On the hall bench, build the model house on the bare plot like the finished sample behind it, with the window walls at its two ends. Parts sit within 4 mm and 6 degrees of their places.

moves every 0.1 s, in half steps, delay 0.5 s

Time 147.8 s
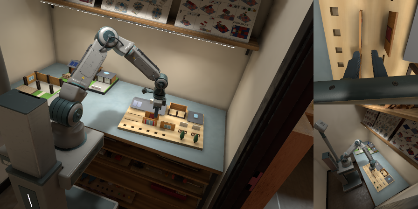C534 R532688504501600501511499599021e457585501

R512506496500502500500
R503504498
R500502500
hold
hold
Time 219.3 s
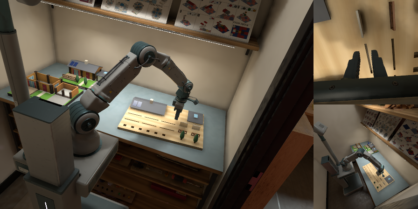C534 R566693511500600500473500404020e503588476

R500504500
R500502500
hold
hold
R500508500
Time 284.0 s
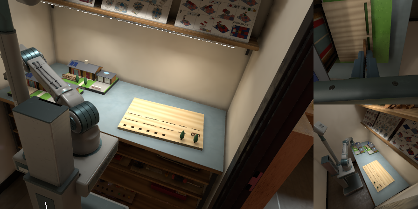C534 R304697549493599514473512404003e370614483

R499504496
R500504497
R502504499
hold
R502502499
R502500496
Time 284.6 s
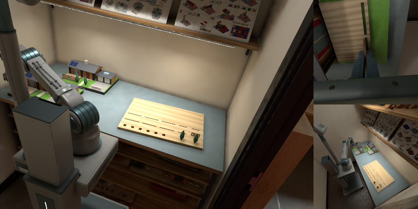C534 R304697548493599514472512405003e369614483

R500500497496500501500
R502502499490500500500
R501504502487500500500
R501506504486500501500
R502506503488500501500
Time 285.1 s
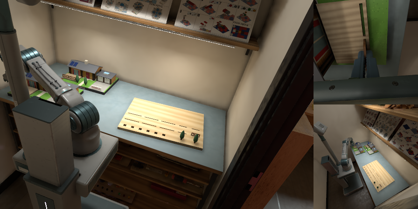C534 R304698548493599514472512405003e369614482

R501504502493500500500
R500504500
R500504500
R501502502
hold
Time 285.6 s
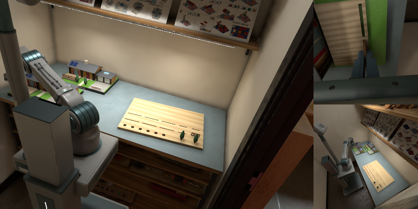C534 R304699548492600504472502404003e371620488

hold
R500500500500500500518
hold
hold
R502500499
hold
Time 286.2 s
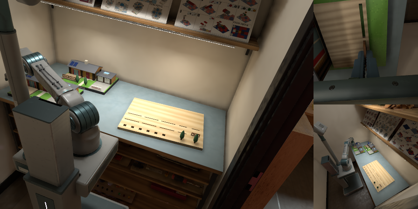C534 R304700548492600502472500404003e371621488

hold
hold
R500486500
R500474500
R509466498
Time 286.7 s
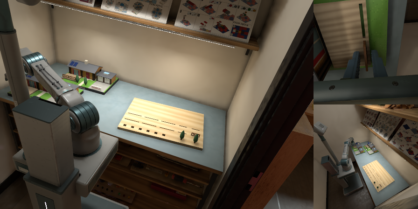C534 R304700548492600502472500404021e371621488

R522468496
R551472491
R579476485
R598480481
R606486478500498497500e546410475
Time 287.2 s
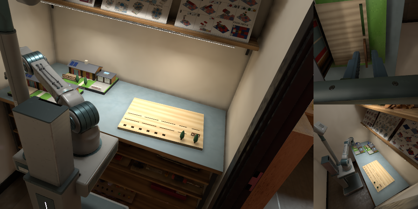C534 R305696548492600503472500404021e371618488

R608490476e546422475
R609492478e551432481
R610494480e554440485
R609496478499500498500
R608496476
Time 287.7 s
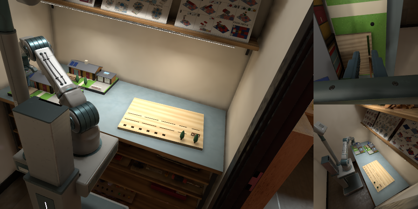C534 R325690544492600503473501404021e382594483

R606496478
R607498479499498498500
R609500478
R609500478
R607498479500500497500
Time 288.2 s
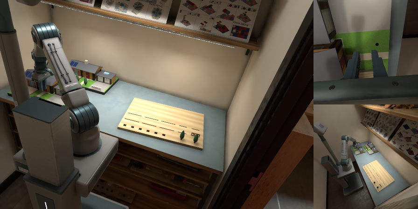C534 R354689538493600503473501404021e397578478

R607498479e544474485
R607500479498498497500
R609502478
R609502478
R609500478
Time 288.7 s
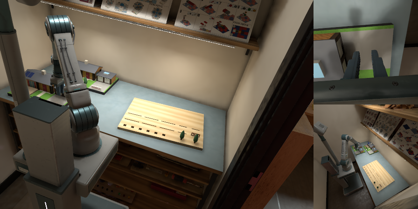C534 R383689532494600503474501403021e412568475

R607500479
R607502479500500497500
R607502479
R609504478499498498500e538494494
R609502478
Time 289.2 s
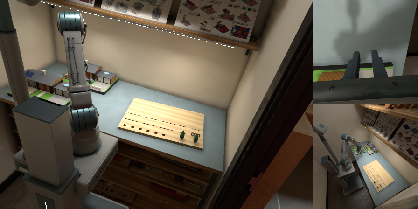C534 R412689526495600502475500403021e426562472

R606502478
R607504479500500497500
R609504478
R609504478
R609504478499498498500
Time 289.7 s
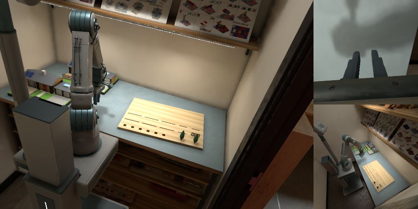C534 R441690520495600501476500403021e438560470

R609504478
R607504479e540508510
R607502479
R607504479500500497500
R608504476
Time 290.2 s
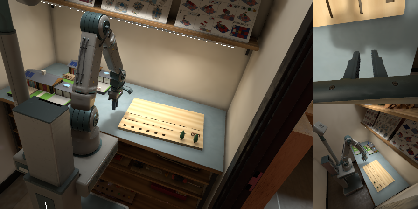C534 R470691514496600501477500403021e450560470

R608504476499498498500
R607504479
R607506479499500498500
R606504478e551524511
R606504478e552528509
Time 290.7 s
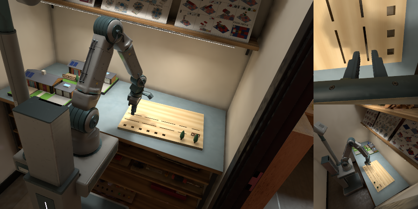C534 R499692508497600501477500403021e463563472

R607506479500498497500e556530505
R609506478e560532503
R606504478
R606506478
R607506479
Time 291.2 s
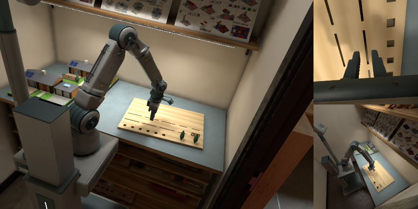C534 R528693502498600500478500403021e478570474

R607506479499498498500
R604506479
R602508478e556554495
R596508480500500497500e554556495
R581508484e547550492
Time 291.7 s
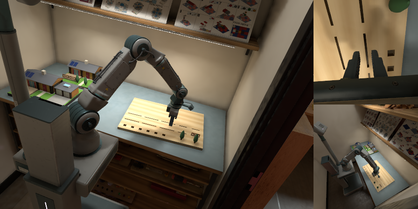C534 R557694496498600500478500402021e495580473

R565506486e538542491
R546506491e528532494
R528506494e518522497
R512506499
R503506500
